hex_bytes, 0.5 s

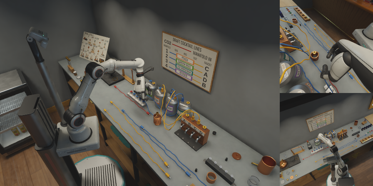R 16 1009 1247, 40 92 4, -37 20 -91, 18, tips 24 39 155, 24 94 156, 9 62 105, -14 57 94, -30 55 84. Base. Camera 2029, -4 61 79, 100 6 0

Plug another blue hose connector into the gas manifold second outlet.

7A1B666CA746483AB2DF5800800800800800800800800800800800800800800800800800800
